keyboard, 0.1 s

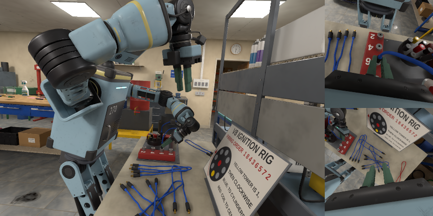R 70 13 508, 19 96 19, 71 0 -70, 21. L 29 367 898, -74 66 9, 13 1 99, 13. Base. Camera 455, 1 16 99, 100 -5 0

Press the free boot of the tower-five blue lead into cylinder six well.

R> a5 f10 s7 e1 L> z15
